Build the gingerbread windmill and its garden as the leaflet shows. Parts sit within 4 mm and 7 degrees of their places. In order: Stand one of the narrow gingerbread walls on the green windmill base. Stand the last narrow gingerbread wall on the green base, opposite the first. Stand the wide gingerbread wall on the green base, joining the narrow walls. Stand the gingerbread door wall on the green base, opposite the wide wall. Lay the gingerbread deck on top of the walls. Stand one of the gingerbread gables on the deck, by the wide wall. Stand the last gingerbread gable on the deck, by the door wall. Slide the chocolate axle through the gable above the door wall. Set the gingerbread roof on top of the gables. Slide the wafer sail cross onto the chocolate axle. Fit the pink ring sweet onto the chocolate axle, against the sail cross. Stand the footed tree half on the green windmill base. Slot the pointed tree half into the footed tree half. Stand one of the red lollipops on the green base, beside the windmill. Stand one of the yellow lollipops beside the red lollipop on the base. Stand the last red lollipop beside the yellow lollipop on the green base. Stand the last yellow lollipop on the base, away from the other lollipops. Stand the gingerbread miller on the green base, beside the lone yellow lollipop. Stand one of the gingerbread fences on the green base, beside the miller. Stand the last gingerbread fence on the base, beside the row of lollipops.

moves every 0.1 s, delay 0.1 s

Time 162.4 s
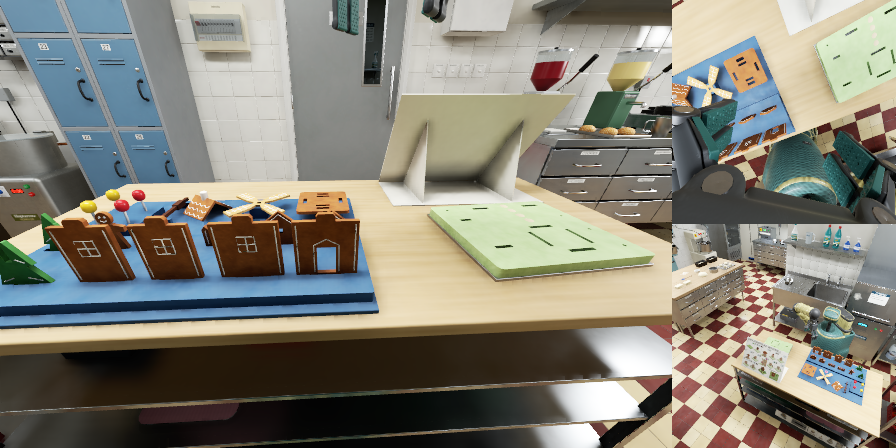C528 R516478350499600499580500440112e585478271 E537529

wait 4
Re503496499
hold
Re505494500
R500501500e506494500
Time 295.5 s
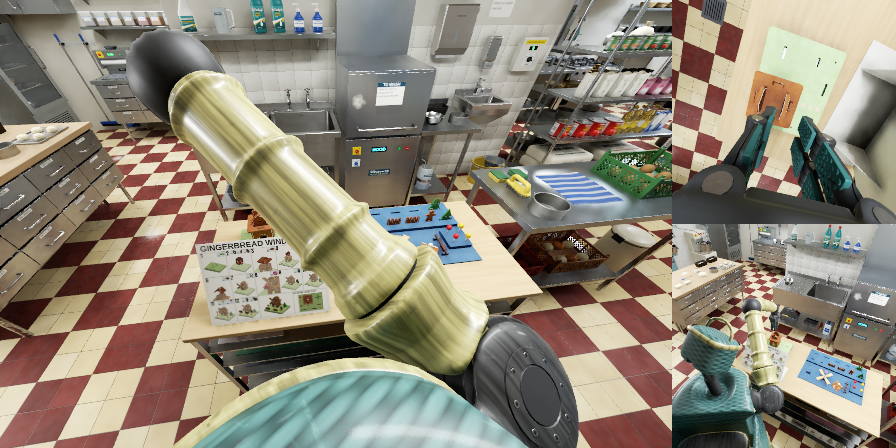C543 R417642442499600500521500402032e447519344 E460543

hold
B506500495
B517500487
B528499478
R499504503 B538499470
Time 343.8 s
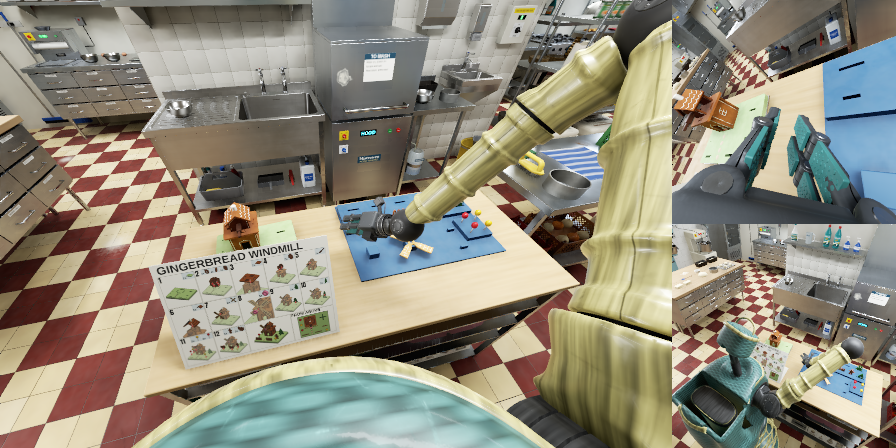C544 R513643394439554558569572505022e605507344 E492545

R541508489501514512500
R541508488502514512500
R541508488502514512500
R540509488502514513500
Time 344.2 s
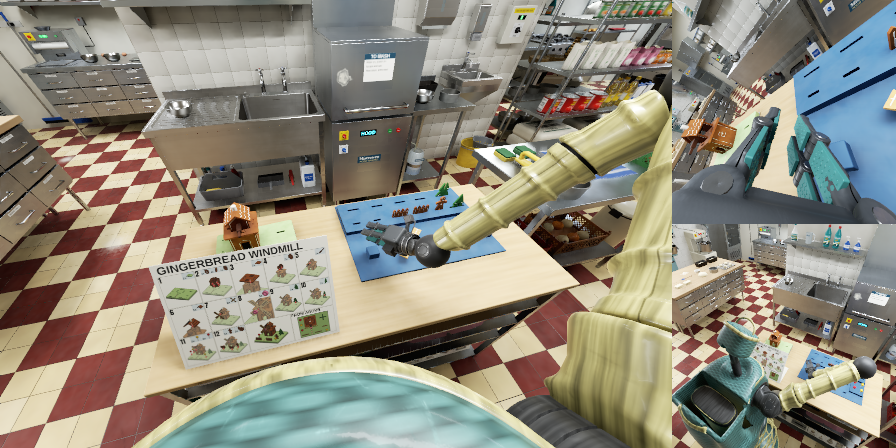C544 R532647389445542572555583493022e629522337 E492545

R540509488502514513500
R540509488502514512500
R541509488502514512500e539536468
R541510489502514512500
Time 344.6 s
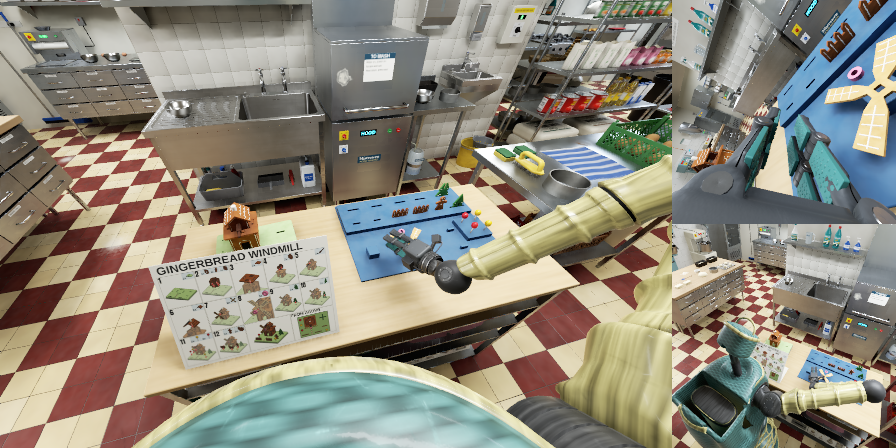C544 R550651383455530584536592486022e650539325 E492545

R540513490502514512500
R537515491501514512500
R532516494501512511500
R523516497501510508500
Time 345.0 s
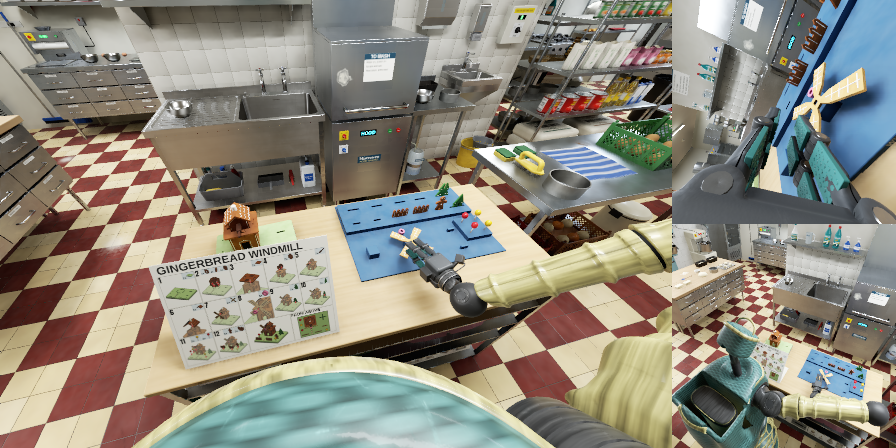C544 R568657379469521593514597482022e664555310 E492545

R514513500501507505500
R507508501501504503500
hold
hold
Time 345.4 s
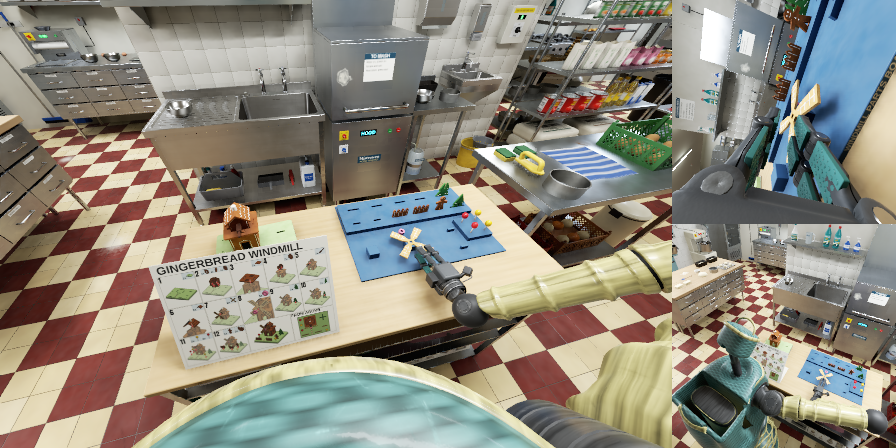C545 R576662378478517596503598483022e667563307 E492545

hold
hold
R499500500
hold
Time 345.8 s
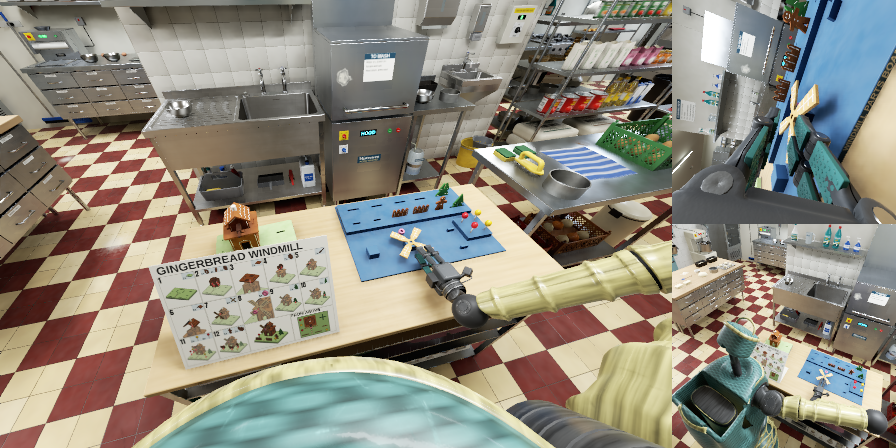C544 R576662378478517596503598483022e667563307 E492545

R498500500
hold
hold
hold
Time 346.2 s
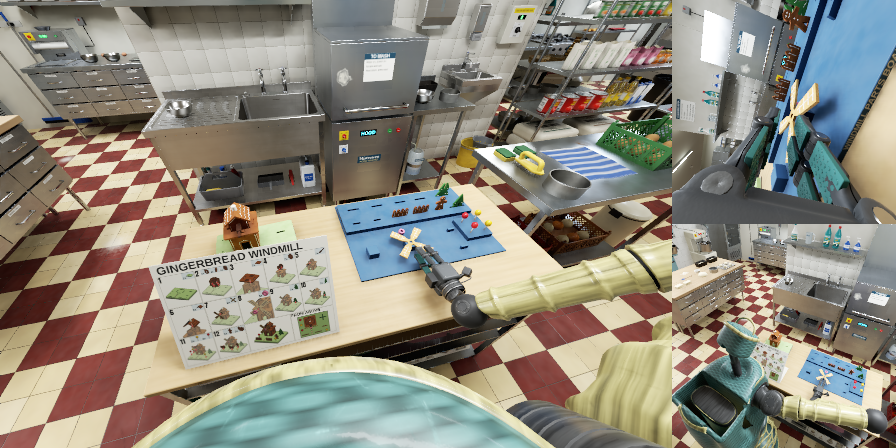C544 R575662378478517596503598483022e667563308 E492545

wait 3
R498506506
R496513512500500501500
R495515516
R495512516
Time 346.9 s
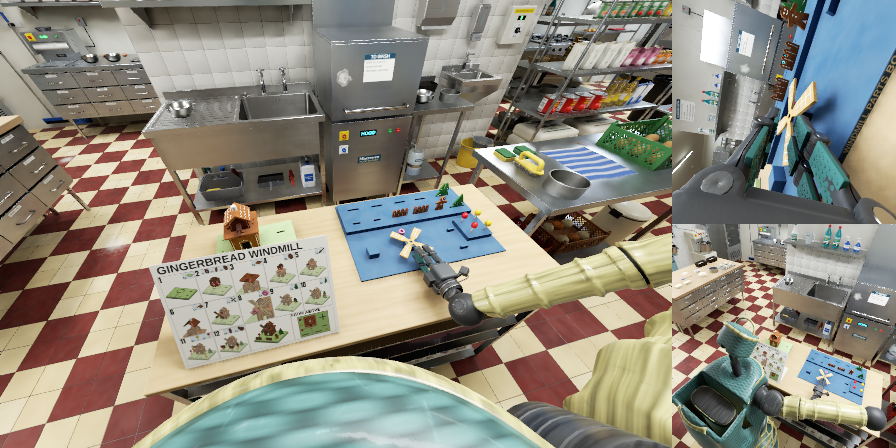C544 R575665381478517596502599483022e664564313 E492545

R496507515
R496504512
R497502507
hold
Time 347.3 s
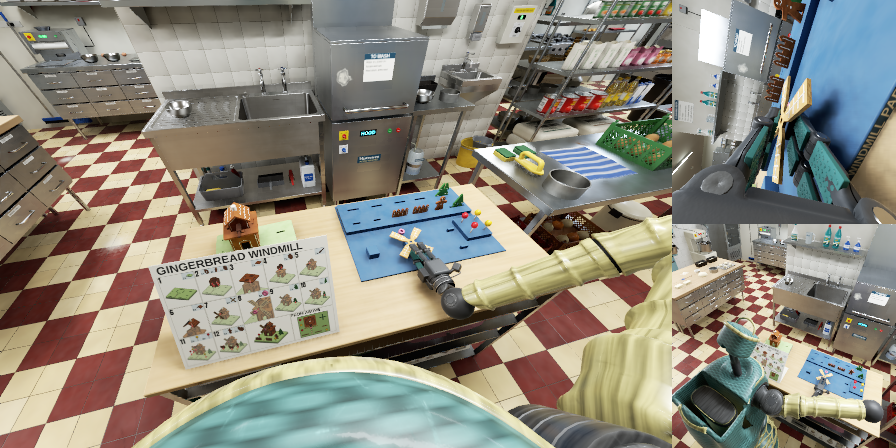C544 R573669388478517596502599483022e659565320 E492545

hold
R500499499500499500478
hold
hold
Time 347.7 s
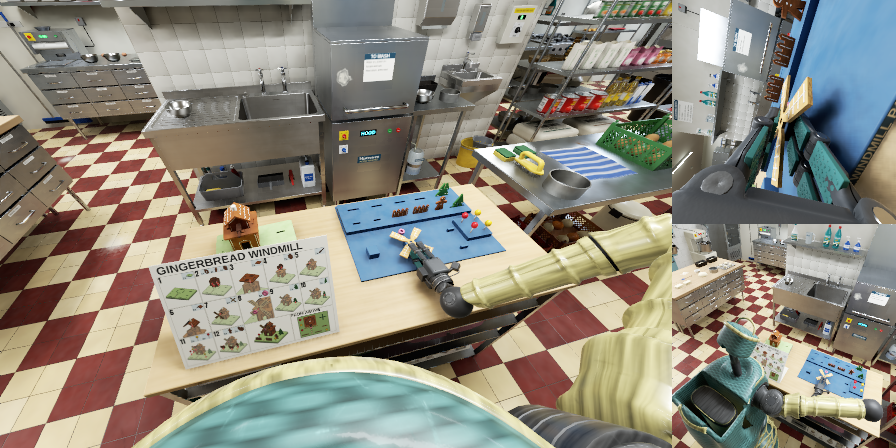C544 R573669388478517596502599483022e659565320 E492545

hold
hold
hold
hold
hold
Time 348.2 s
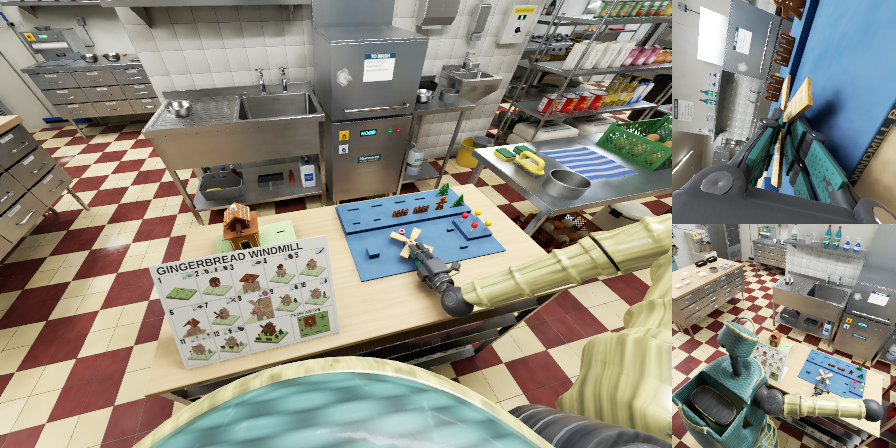C544 R573669388477517596502599483006e659565320 E492545

R500501499
R500495499503500501500
R500489499507500502500
R500485499510500502500
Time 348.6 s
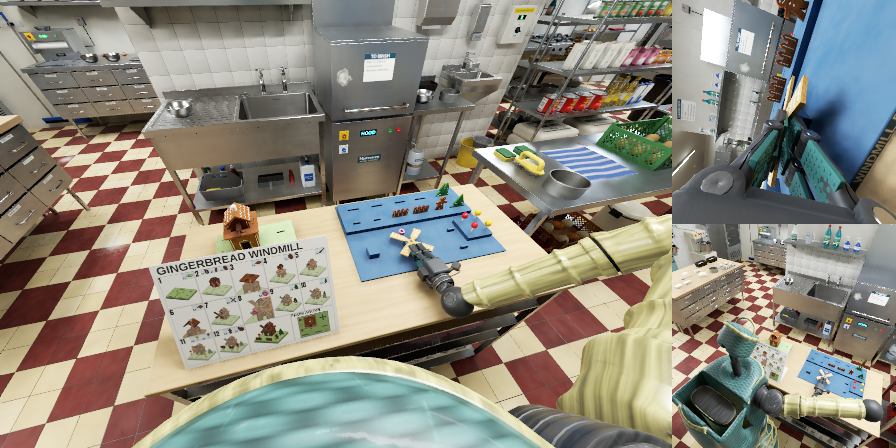C545 R573668388477514596502599486004e660566320 E492545

R500486498510500502500
R500492499
R500497500502500501500
hold
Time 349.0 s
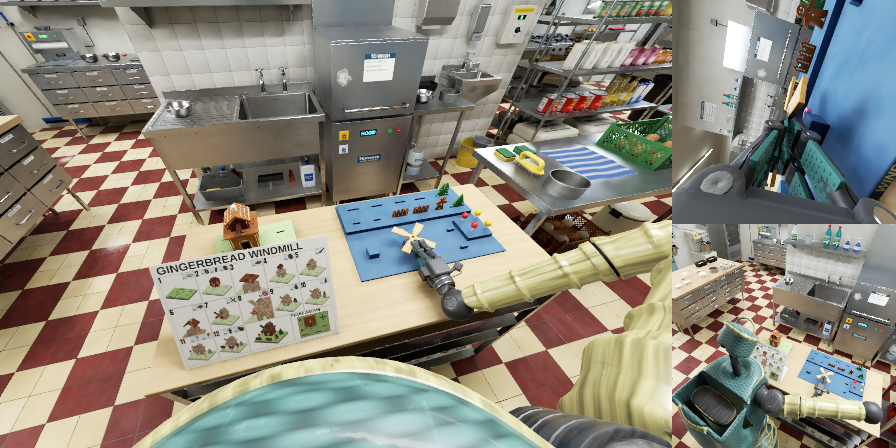C544 R573663388477502597499600497004e660568319 E492545

hold
R485496505
R470492511
R460489518
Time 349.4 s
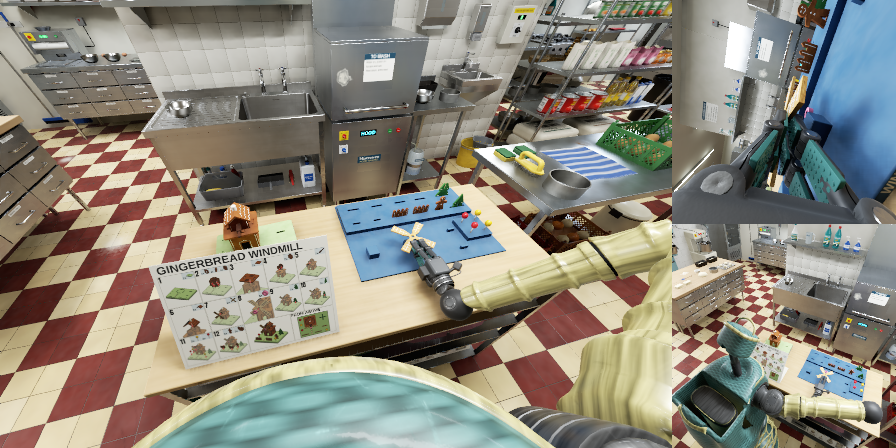C544 R571662389477501597498600498004e659568321 E492545

R457486521
R457484522496500498500
R457484522491500497500
R455483521487499496500
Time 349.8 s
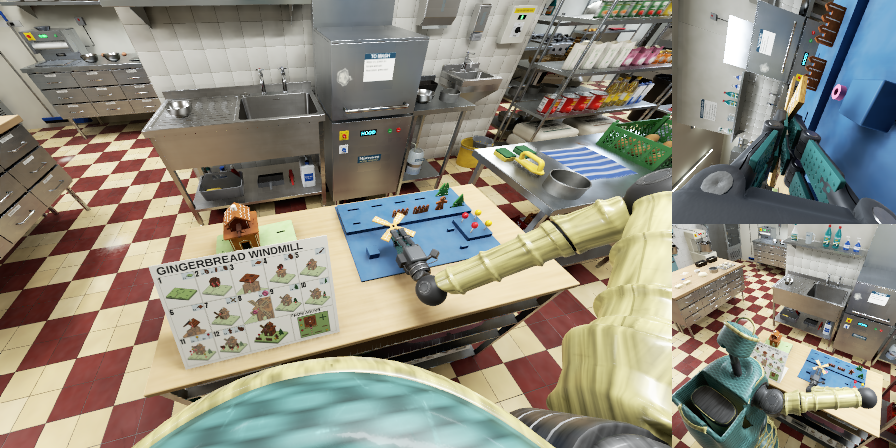C545 R553657398477504597500600496004e647565335 E492545

R453483519485499496500
R453482516484499496500
R454483513484499495500
R453483510484499495500
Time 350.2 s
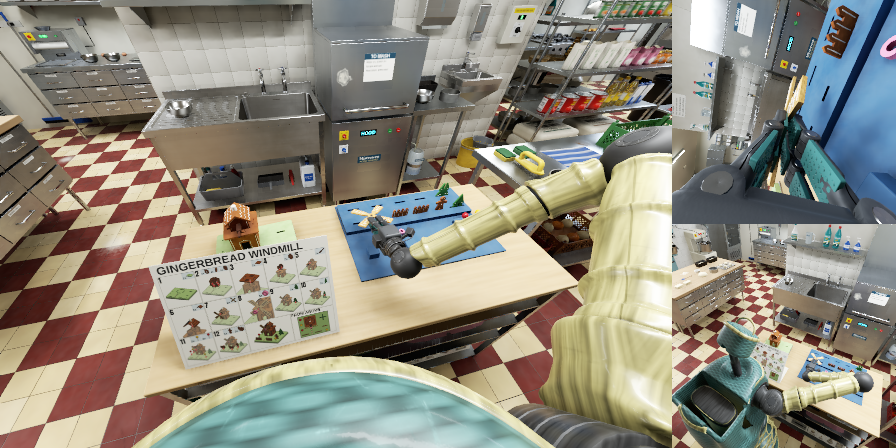C545 R533650406477526594505597475004e632551346 E492545

R452483507484499495500
R451484502484499495500
R451485497484500496500
R451487492484500496500
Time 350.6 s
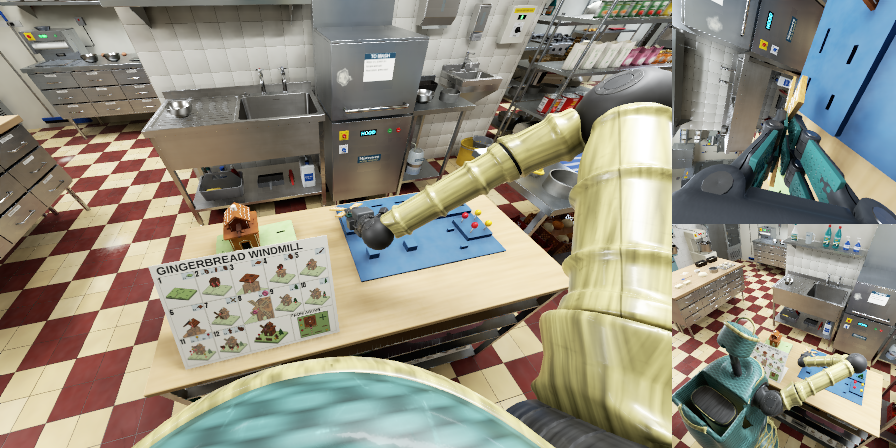C545 R512643409478549584513587453004e612532353 E492545

R452488488484499495500
R452489484484499495500e446463501
R453491482484499496500
R454493479484499496500
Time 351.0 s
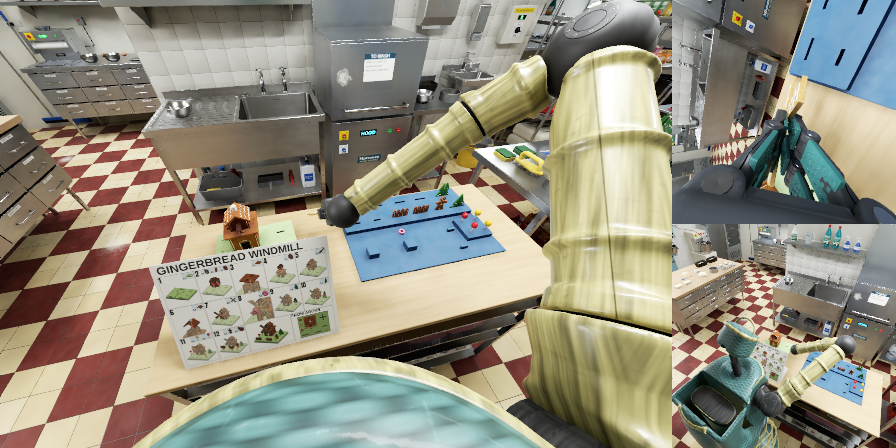C544 R491638405481569570519573434004e588515355 E492545

R455493477484499495500
R455494474484499495500e450477493
R456495473484499496500e458487495
R457496474484500496500e463495498
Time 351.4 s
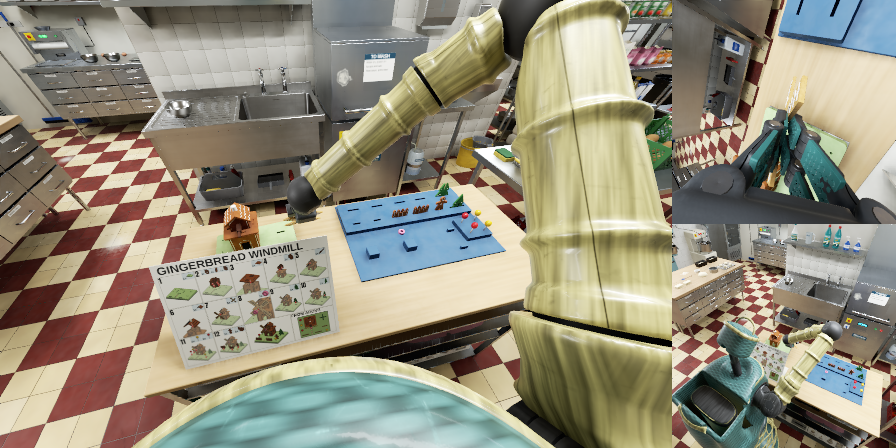C544 R471635394486585551524553419004e565503353 E492545

R457497474484500496500e468504503
R456499474484499496500e472514509
R455499476485499496500e474521512
R455500480485499496500e473527514
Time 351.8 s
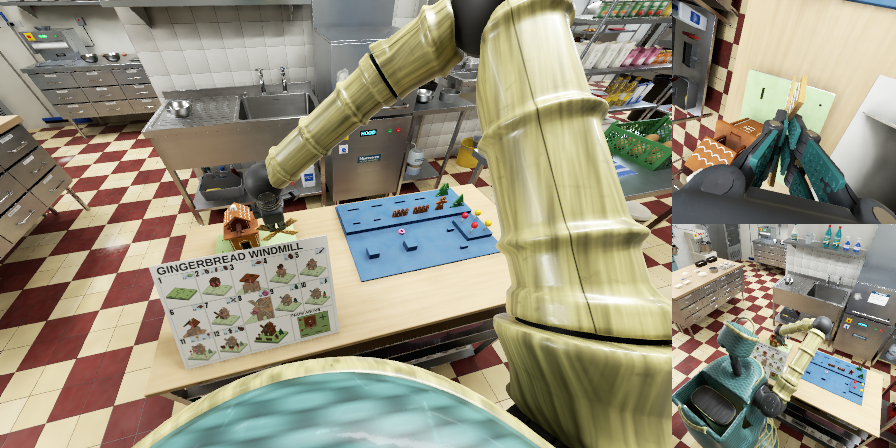C544 R451633382491595530528531409004e549504354 E492545

R454500485485499496500
R458499493486500497500
R465499499489500497500
R476499503492500498500
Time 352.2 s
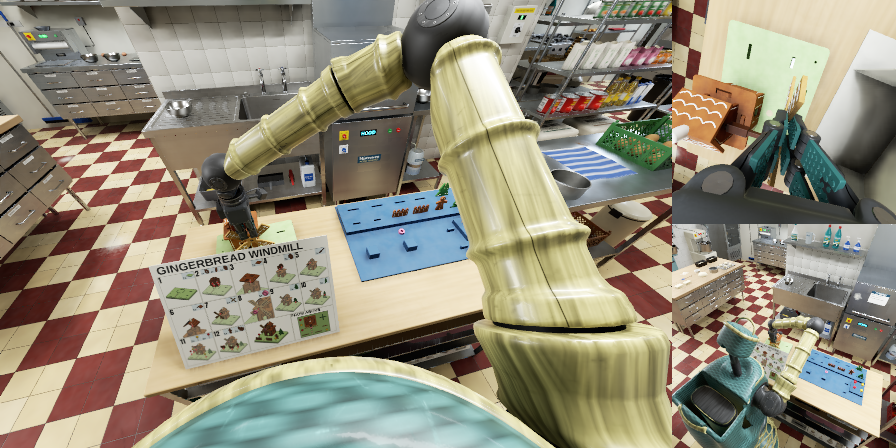C544 R431632376497600507530508405004e536516359 E492545

R484500505495500499500
R492500504
hold
hold
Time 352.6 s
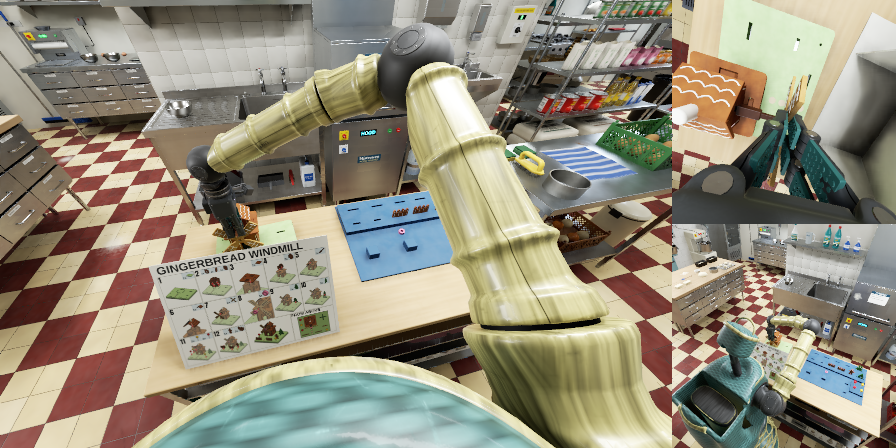C545 R423632377499600498530499405004e530523362 E492545

hold
hold
hold
hold
R501500500
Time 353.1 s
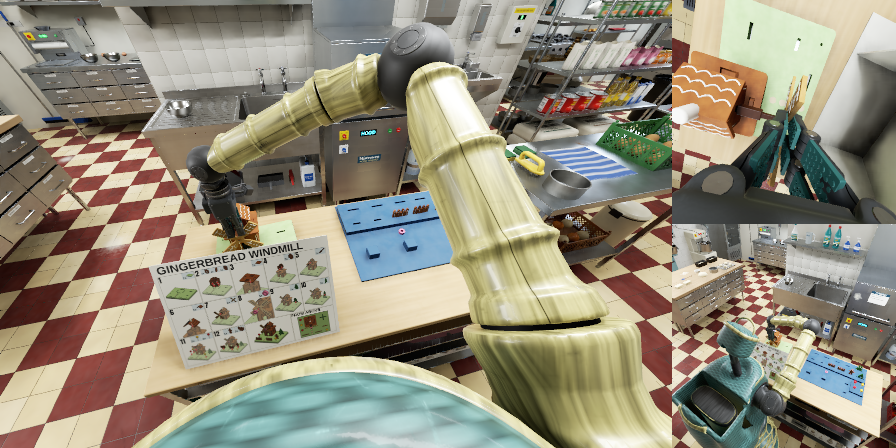C544 R423632377499600499530499405004e530523362 E492545

hold
hold
hold
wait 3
R499499501
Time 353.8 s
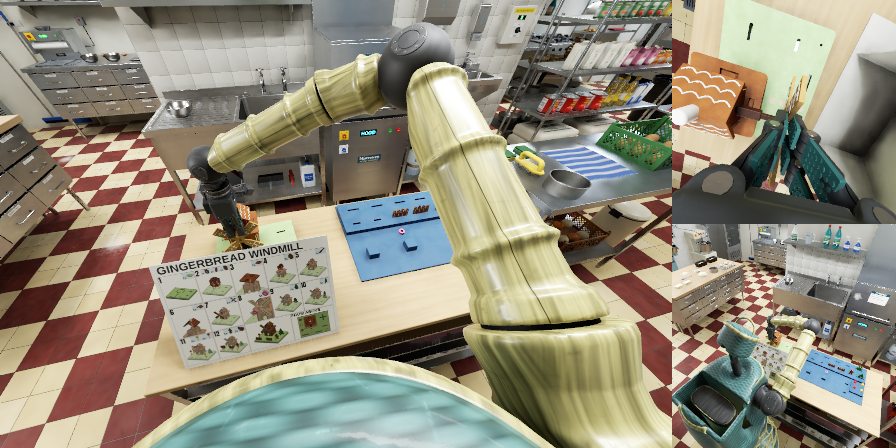C544 R423632377499600499530499405004e530523362 E492545

R498499502
R498500503
R498500504
R498500505
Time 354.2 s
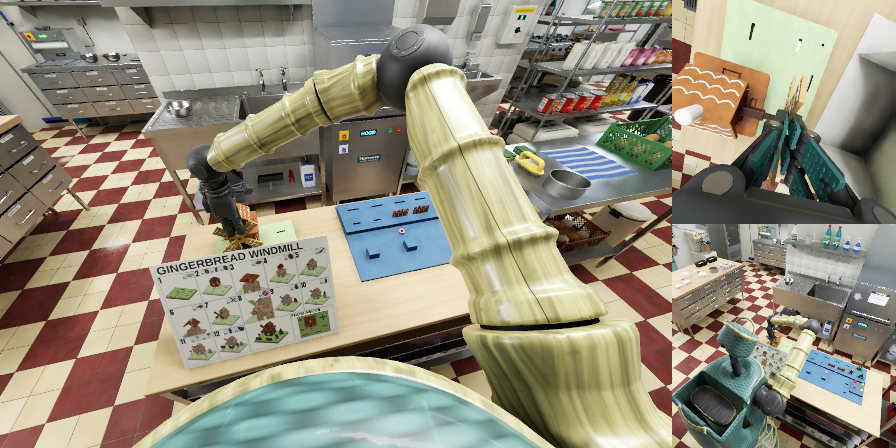C544 R423632378499600499530499405004e530524362 E492545

R498500505
R498500506
R498500506
R499499504
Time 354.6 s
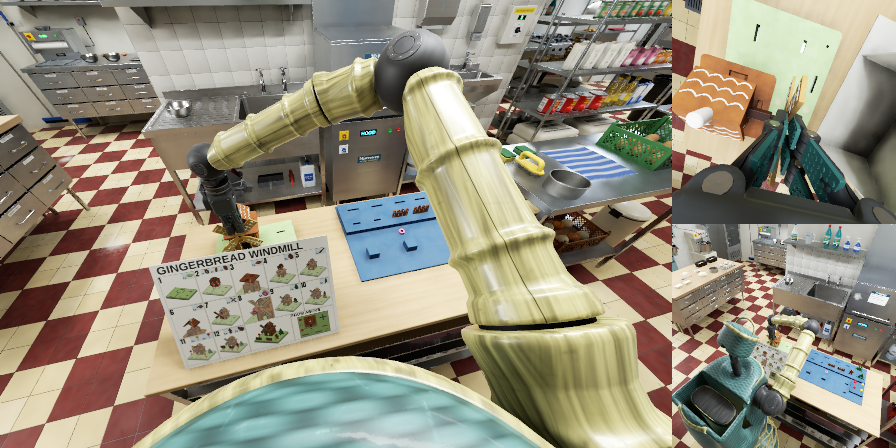C544 R422632381499600499530499405004e529525362 E492545

hold
hold
hold
hold
hold
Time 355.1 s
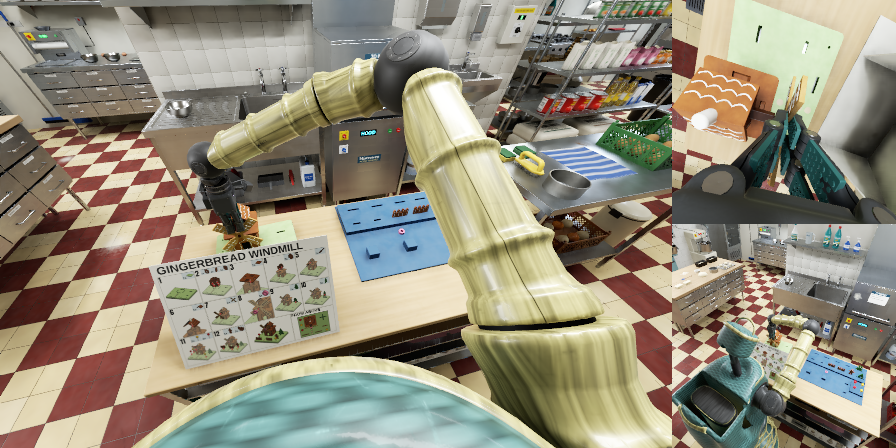C544 R422632382499600499530499405004e529525362 E492545

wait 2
R499500503
R498500506
R497501506
R497501505
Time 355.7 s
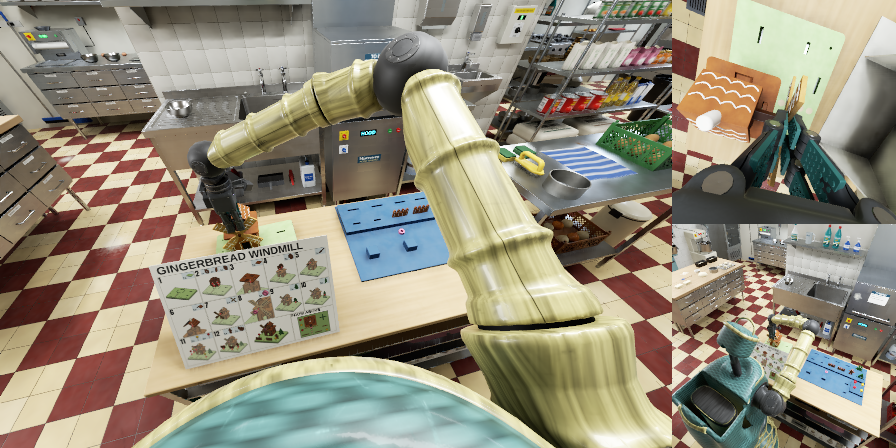C544 R421632383499600499530499405004e529526363 E492545

R498500503
hold
hold
hold
hold
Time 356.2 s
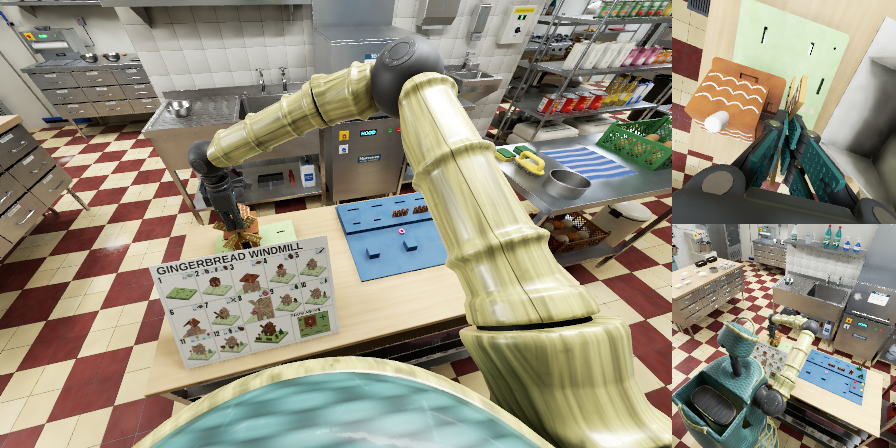C544 R420632385499600499530499405004e528527363 E492545

hold
R500500500500499500514
R500500500500499500510
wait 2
R500492500
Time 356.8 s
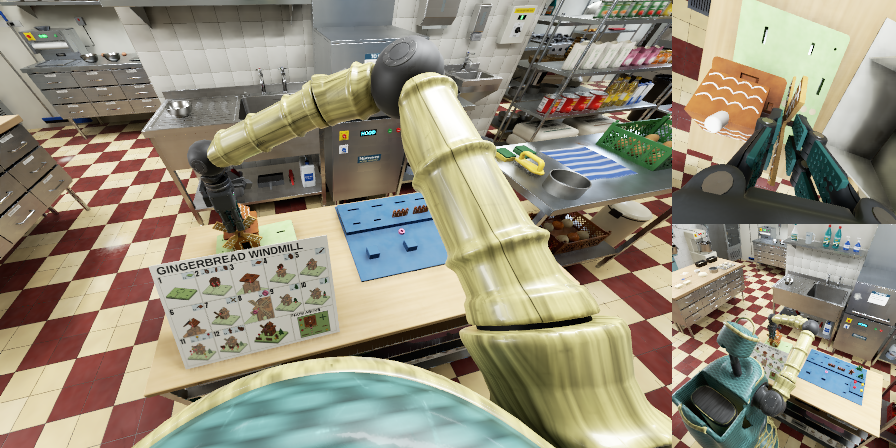C544 R420632385499600499531499405016e528527363 E492545

R500480500
R504472501500501500520
R510472503
R522478507502497498500e517481495
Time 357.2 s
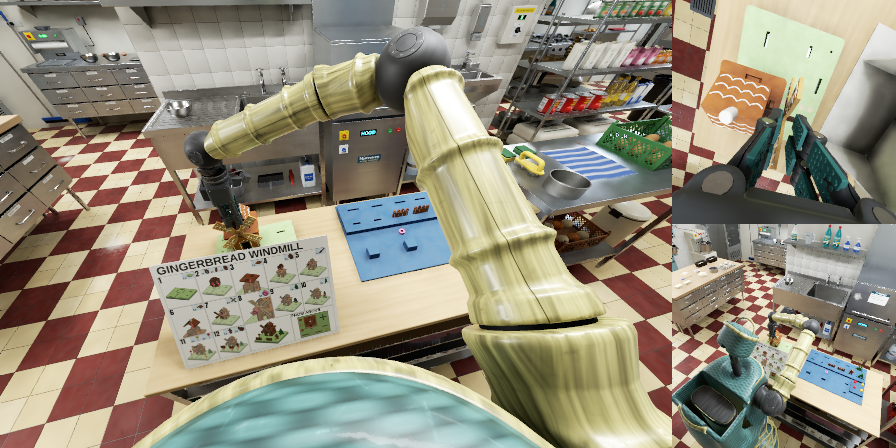C544 R421625385499600499530499405017e530523362 E492545

R538489513506493495500
R548497516508490494500
R552503516509489493500
R552506515510489493500
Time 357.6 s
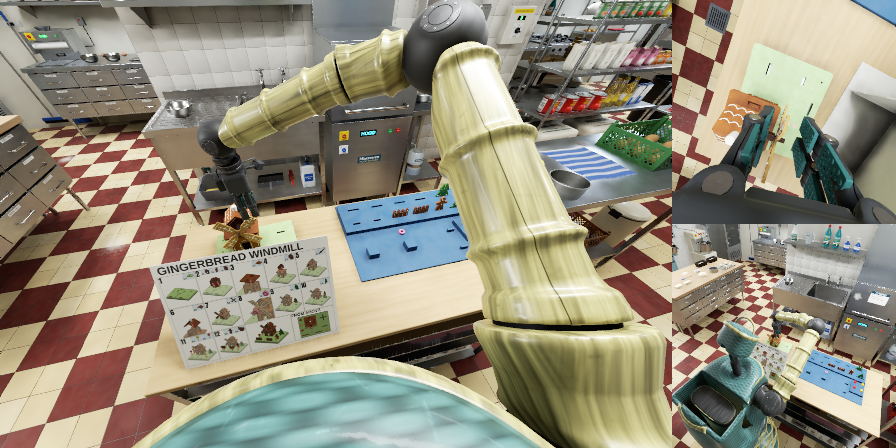C544 R436620390504600507539505408036e541516360 E492545

R552509514510489492500
R551511513509489492500
R551513512509489492500
R551514512510488492500e522487491
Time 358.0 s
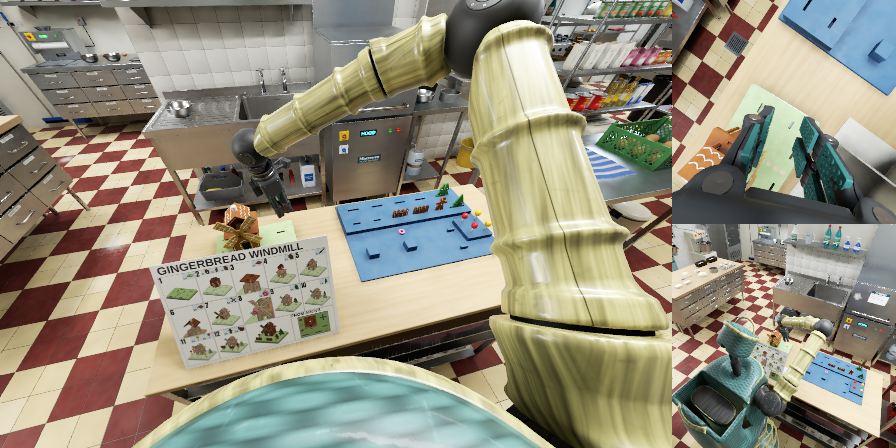C544 R459624396512597523555513418036e554510357 E492545

R551514511510488493500e521488491
R551514510509489493500
R551515509509489492500
R550517509510489492500
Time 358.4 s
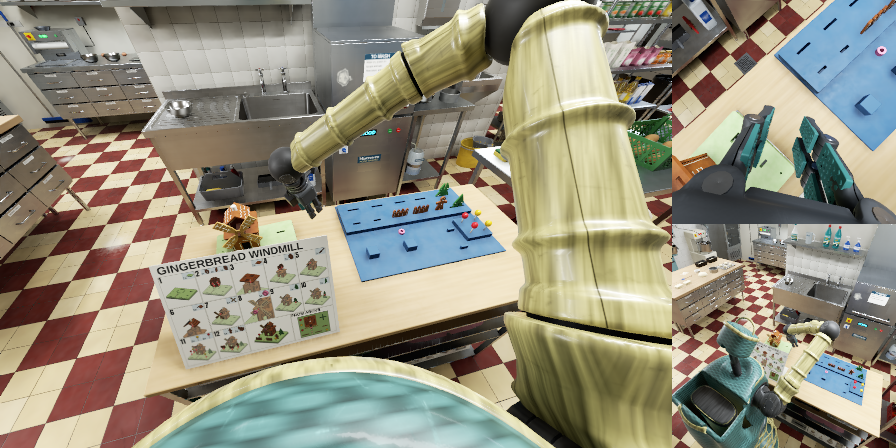C544 R482630401516591539570517431036e564505354 E492545

R549518509510489493500
R550517508510489493500
R550518507510489493500e526505499
R550519507509489493500e528510500
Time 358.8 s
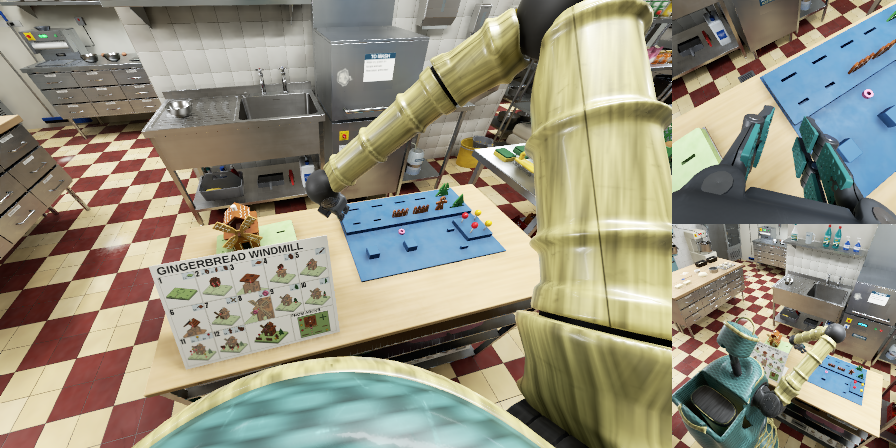C544 R504638405517582555583518447036e574504352 E492545

R550520507509489493500e530513500
R549519506510489493500e532515500
R549519505510489493500e534518500
R549520505510489493500e536522500
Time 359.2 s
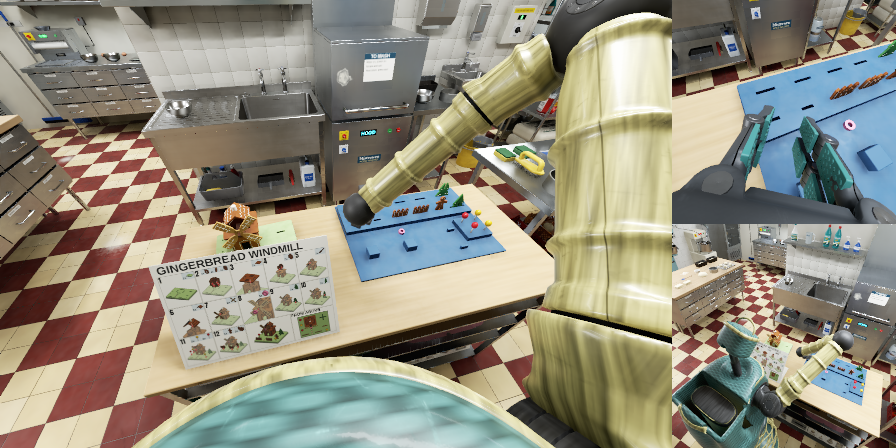C545 R526646408514571569592515465036e588509352 E492545

R549521505510489493500e538524499
R549521506510489493500e538525497
R548520506510489493500e539524494
R543518505509490494500e535523493
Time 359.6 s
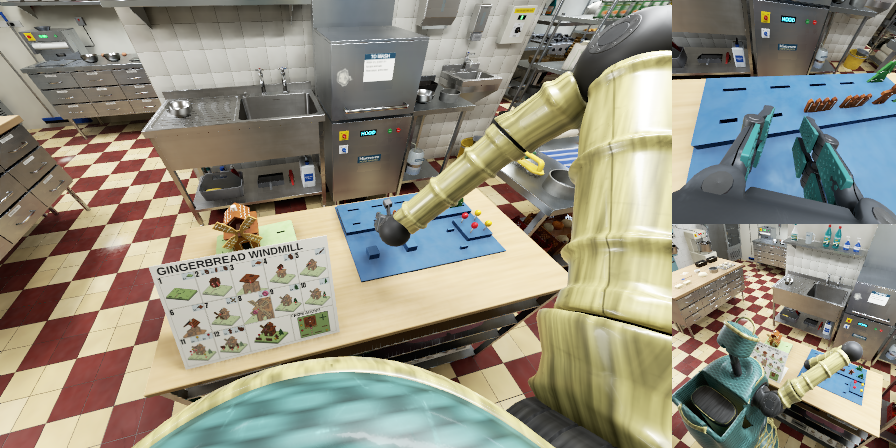C545 R548656411508559581598509483036e604519351 E492545

R536514505507492495500e528519493
R526510505505494496500
R516506503504496497500
R509503502
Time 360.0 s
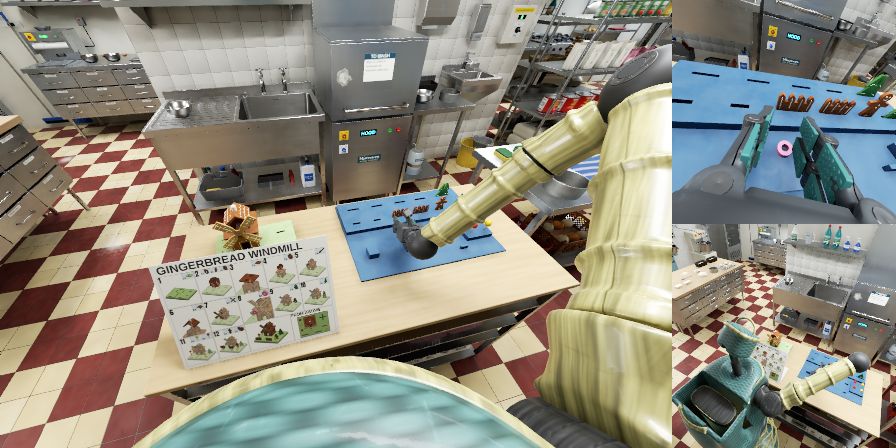C545 R564662414501549587600503497036e617527348 E492545

R504501501
hold
R499499500
hold
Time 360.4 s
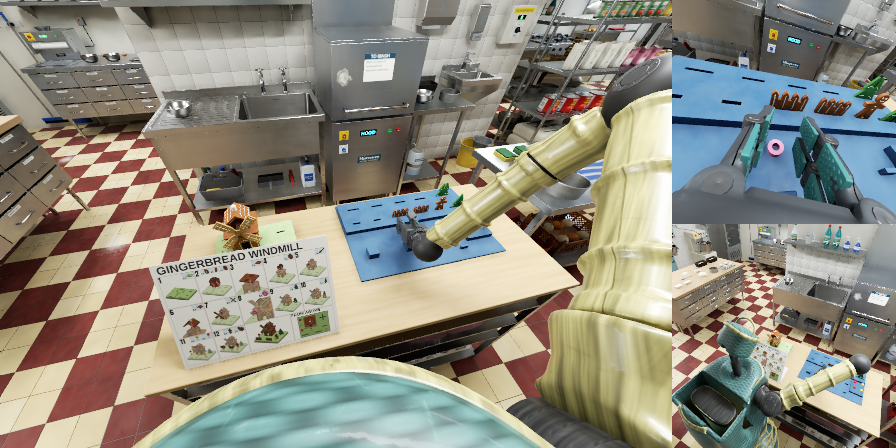C544 R567663414501548588600501499036e619528347 E492545

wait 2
R498499499
hold
R499499500
hold
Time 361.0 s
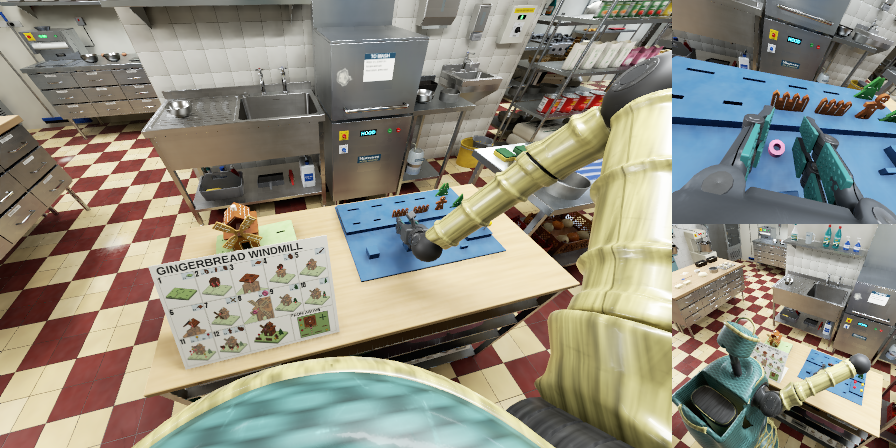C544 R567663414501548588600501498036e618528347 E492545

hold
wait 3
R500508503
R500517506501500499500
R500519506
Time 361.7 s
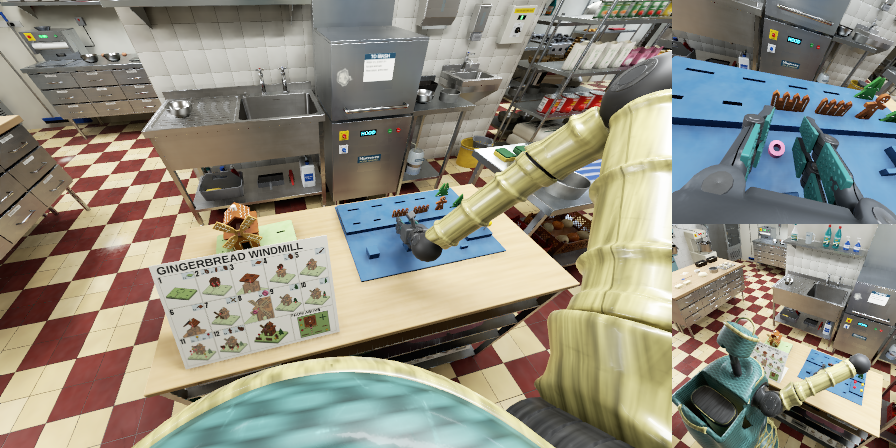C544 R567664415501548588600501498036e618529348 E492545

R500514505
R500507502
hold
hold
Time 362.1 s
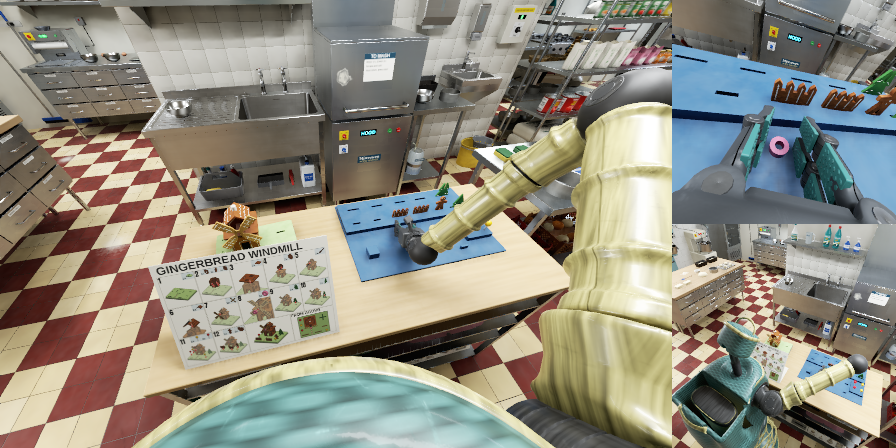C545 R567670417501547588600501498036e616535352 E492545

R500499499500500500480
hold
hold
R499500500
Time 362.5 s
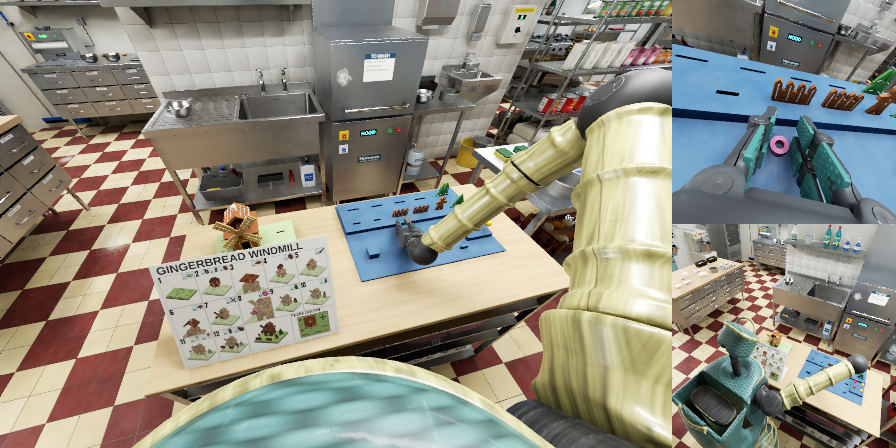C545 R567670417501547588600501498024e616535351 E492545

R499499500
R500493500
R500486500500500500490
R500482500e506485491
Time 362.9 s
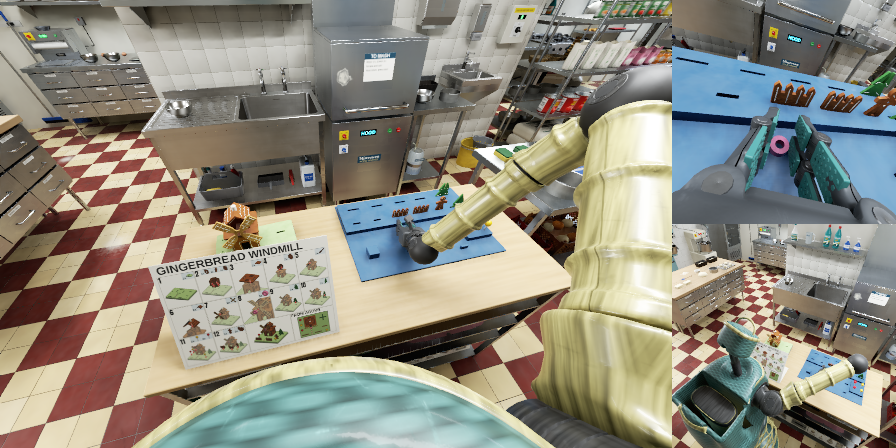C545 R567668417501547588600501498024e616534351 E492545

R499483500
R499490500
hold
hold
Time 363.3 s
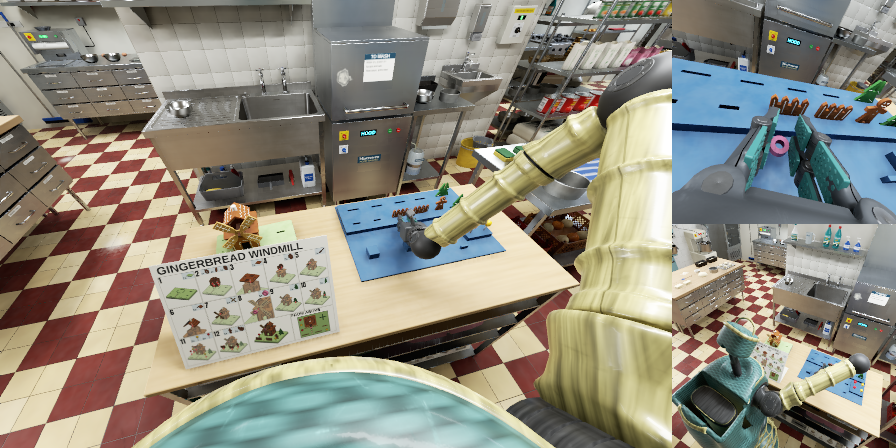C544 R567663417501547588600501498024e618529348 E492545

hold
hold
hold
R489491499500504504500
R477484498500509509500
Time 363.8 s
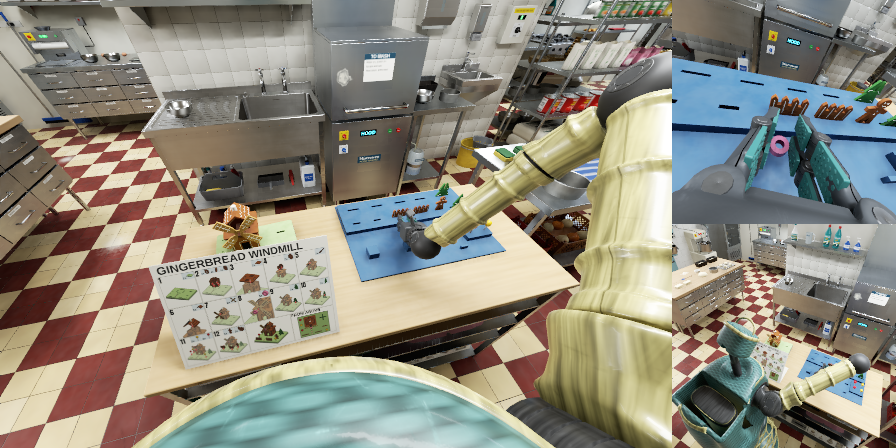C544 R566663417501547588600501498024e618529348 E492545

R470481499499513511500
R467480501500514511500
R466480502500513512500
R466481502500513513500e487500507
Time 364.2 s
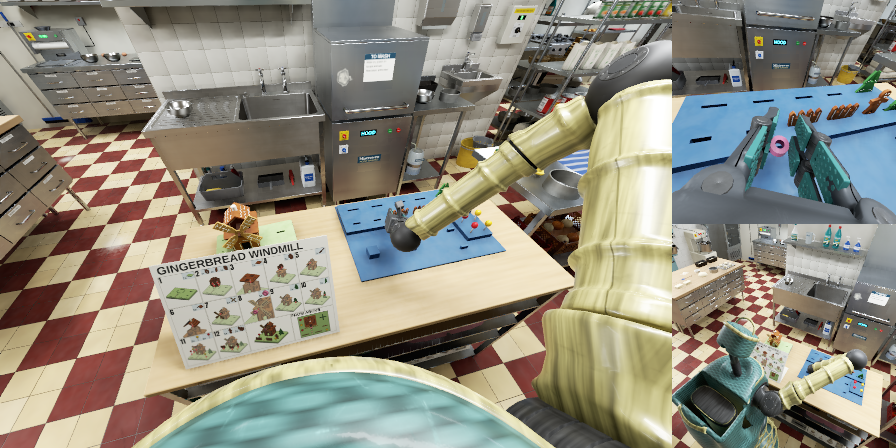C544 R553654417510548587596518479024e613526350 E492545

R466482502500513512500e486501508
R466483502500513512500
R465483501500513512500
R465483500500514512500
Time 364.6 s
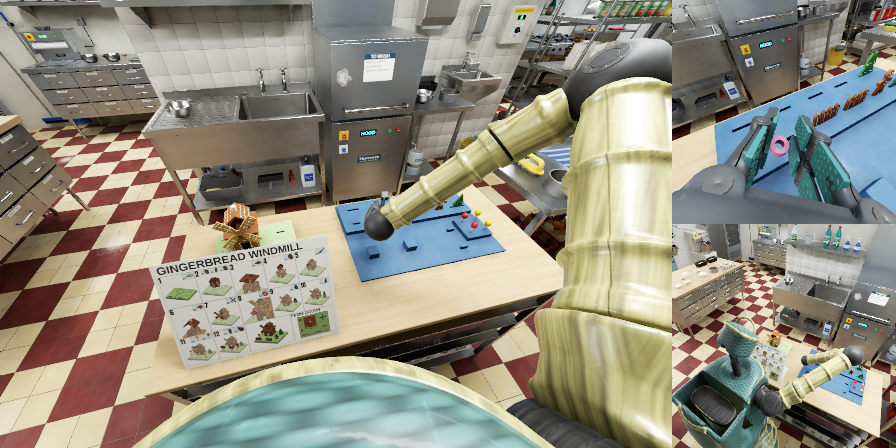C545 R538646418518551584585535460024e606526353 E492545

R465484498500514513500
R465485497500513513500
R465485496500513512500e482505509
R465486495500514512500
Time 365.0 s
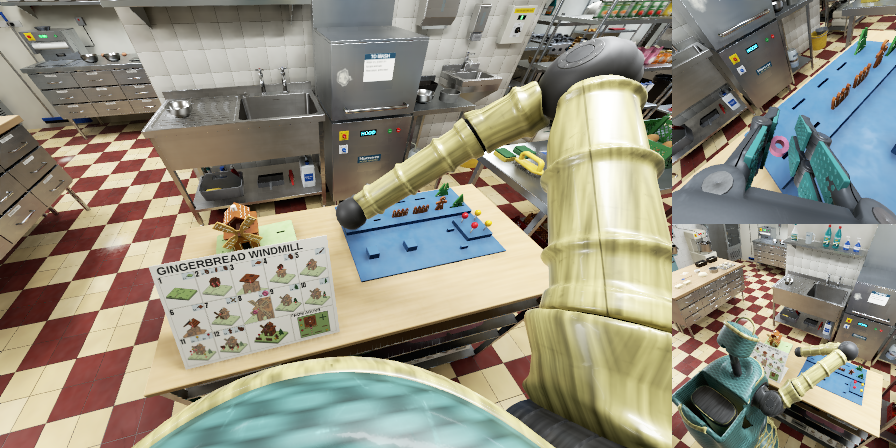C544 R523639417526556579566550444024e597526357 E492545

R465487493500513512500
R466488492501513512500
R466488490500513512500
R466490489500514512500
